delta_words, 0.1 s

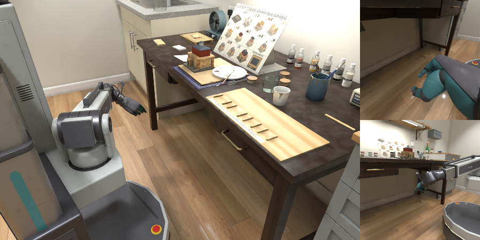R -238 760 1293, 42 77 49, 76 0 -65, 13, tips 15 25 122, 15 70 123, 6 36 87, -9 32 78, -18 32 70. Base. Camera 1267, -1 54 84, 100 2 0

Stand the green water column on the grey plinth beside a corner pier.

R down 24 close 1t500500500i500501500m500500500r500500499l501500501 B500500500
